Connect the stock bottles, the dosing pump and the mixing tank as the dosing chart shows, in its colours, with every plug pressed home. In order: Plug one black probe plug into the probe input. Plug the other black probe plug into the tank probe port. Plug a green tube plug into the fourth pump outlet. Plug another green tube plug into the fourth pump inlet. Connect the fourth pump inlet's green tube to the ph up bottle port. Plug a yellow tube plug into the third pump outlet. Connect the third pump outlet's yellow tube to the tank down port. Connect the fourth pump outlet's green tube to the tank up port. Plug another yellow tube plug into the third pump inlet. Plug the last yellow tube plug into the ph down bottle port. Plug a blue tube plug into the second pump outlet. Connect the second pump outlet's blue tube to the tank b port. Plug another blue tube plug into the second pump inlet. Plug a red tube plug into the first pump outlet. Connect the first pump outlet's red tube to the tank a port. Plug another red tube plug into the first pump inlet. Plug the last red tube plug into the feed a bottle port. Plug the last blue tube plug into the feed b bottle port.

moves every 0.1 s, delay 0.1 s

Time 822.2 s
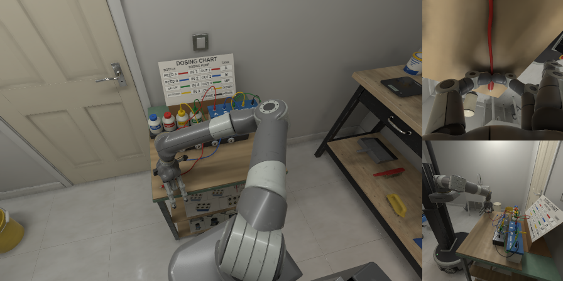C550 R447721368487599491558500418000t500486658i530609669m500508660r470608670e547614370 E472550

Rt500511494i500494503m500483490r500492505
Ri500493504r500493504
Ri500493504m500482489
R500499500t500512493i500493504m500481488
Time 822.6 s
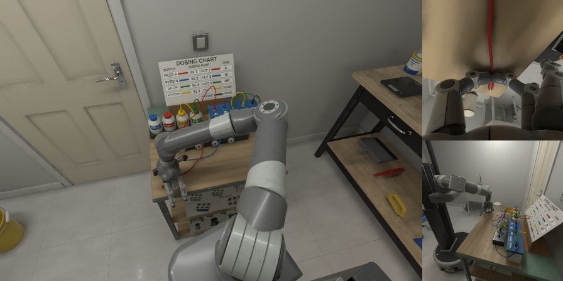C550 R447721368487599491558500418000t500487658i530604672m500508660r470600674e547614370 E472550

R500497500r500498501
R501492500t500513492m500480487
R501488500
R503486502500499500500t500514492m500479486r500499500e504493498
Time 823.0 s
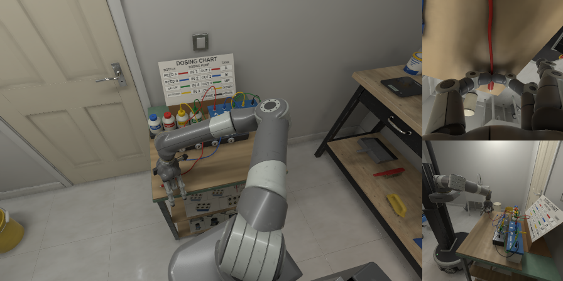C550 R447717368487599491558500418000t500487658i530598675m500508660r470598675e548612370 E472550

R504487503t500514491r500499500e505495498
R503492503i500499500m500478485r500499500
R502497502t500515491r500498501
Ri500499500m500477484
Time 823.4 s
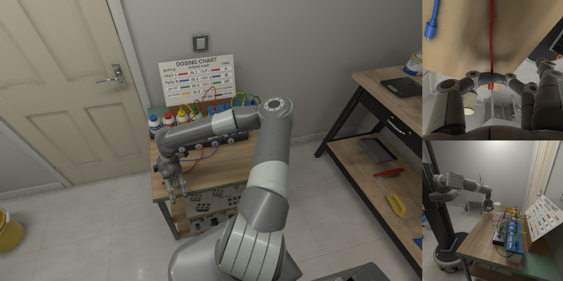C550 R449715370487599491559500419000t500487658i530597676m500508660r470597676e549611369 E472550

Rt500515490i500498501
Rt500515490m500476483r500499500
Rt500516490
Rt500516489m500475482
R500498502501500499500
R499493505502499497500
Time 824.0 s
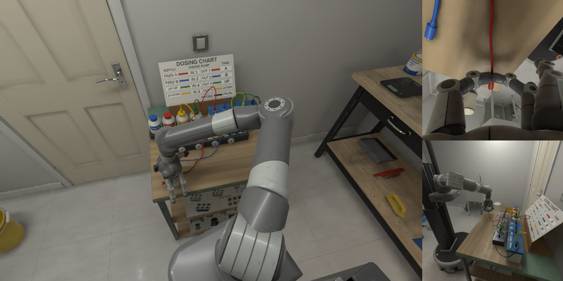C550 R449714370487599491559500419000t500487659i530595677m500508661r470594676e550611369 E472550

R497483514505498493500
R496471524509496488500e465464503
R494458534514494483500e452451499
R493448542518493479500e442445494
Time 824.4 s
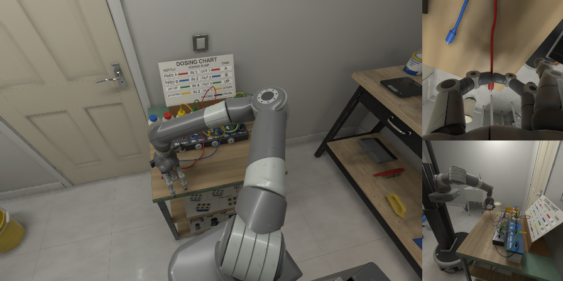C550 R448704378501600501562500422000t500487658i530595677m500508661r470595676e536594370 E472550

R492442546520493478500e439447488
R492443547521493478500e441456484
R492449547522493478500e444468484
R493457547522493478500e447481486
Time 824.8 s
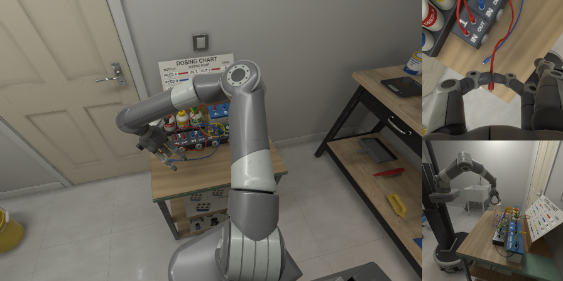C550 R446682396527592527570501428000t500488658i530595677m500508661r470595676e517578366 E472550

R493471547523492479500e451496490
R494484548524492480500e455509494
R495495548525492480500e457520498
R495501548526492481500e461529501
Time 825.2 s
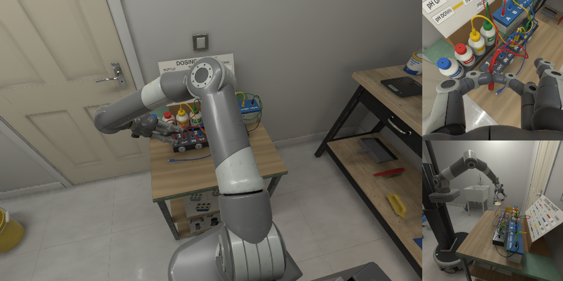C550 R444668421549562561578500437000t500488658i530595677m500508661r470595676e492578362 E472550

R495504548527492482500e465536502
R495504548527491483500e470539502
R496504546526491485500e474542502
R497505542524492486500e478544501
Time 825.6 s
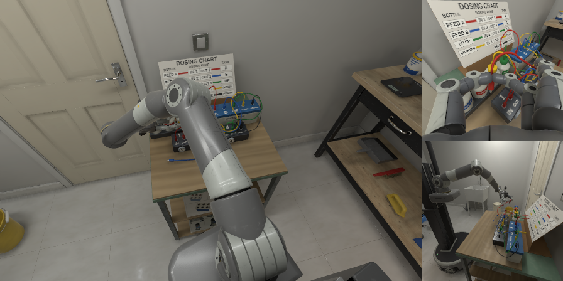C550 R442668442552520583585500447000t500488658i530595677m500508661r470595676e479595363 E472550

R497506533519493489500e484540501
R498507523514494493500e490532501
R499509512508496496500e496523501
R500511505e497514500
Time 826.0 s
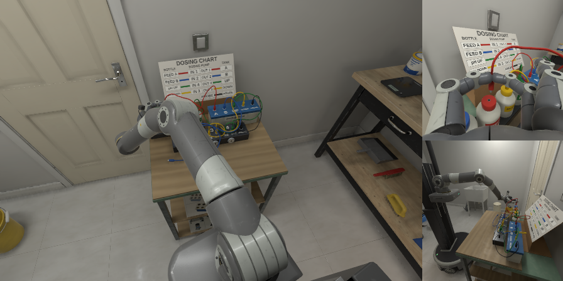C550 R441669455547493588588500453000t500488658i530595677m500508661r470595676e474607363 E472550

R500509501e499509501
R501506500e500505501
hold
R500501500
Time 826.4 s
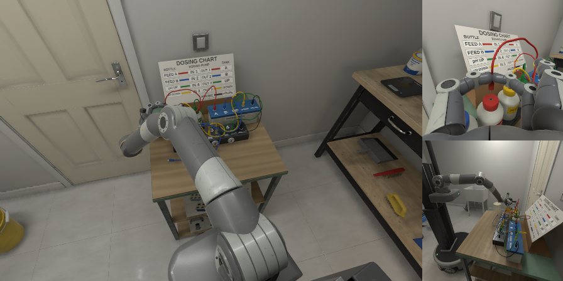C550 R441673456546490588589500454000t500488658i530595677m500508661r470595676e473612363 E472550

hold
hold
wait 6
R501501500501500500500
R501504500
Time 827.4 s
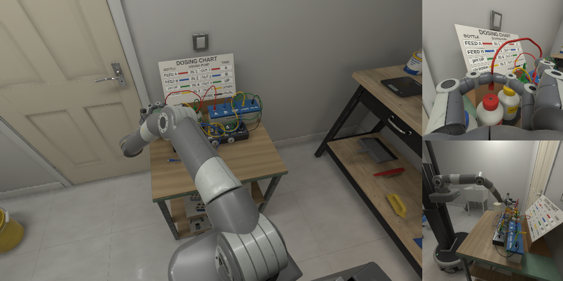C550 R441673456546490588589500454000t500488658i530595677m500508661r470595676e473612363 E472550

R500507500
R500507500
R500507500
R500507500
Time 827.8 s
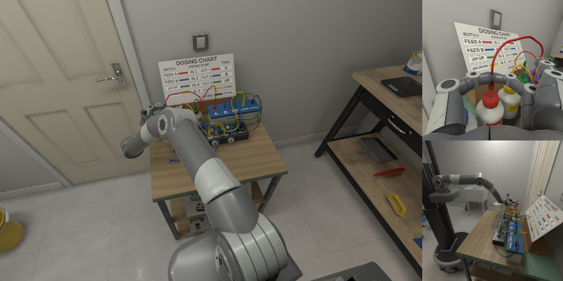C550 R441675456546489588589500454000t500488658i530595677m500508661r470595676e472614363 E472550

R500506500
R500505500
R500504500
R500504499
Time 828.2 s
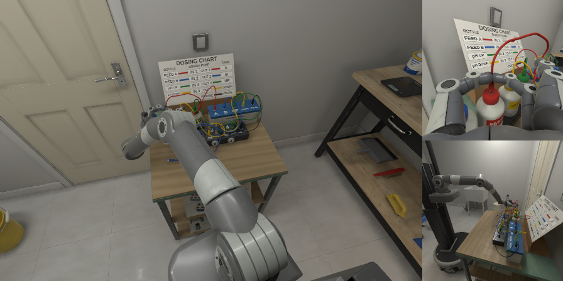C550 R441678456546489588589501454000t500488658i530595677m500508661r470595676e472616362 E472550

hold
R499503498
R499504497
R499505498
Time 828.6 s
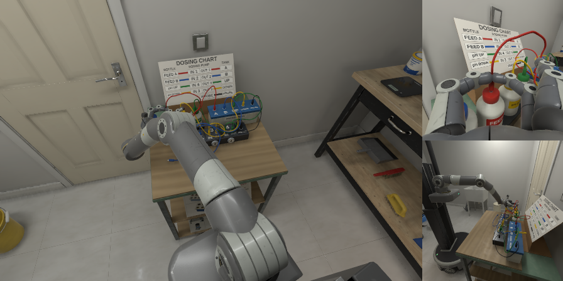C550 R440679456545489588589500454000t500488658i530595677m500508661r470595676e471617362 E472550

R499506498
R499508497
R498510497
R498510497
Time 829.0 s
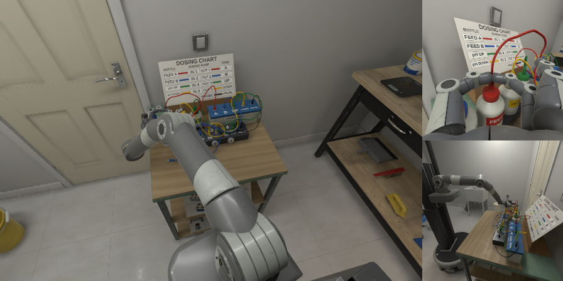C550 R440680456545488588589501454000t500488659i530595677m500508661r470595676e471618362 E472550

R498507497
hold
hold
R499504498
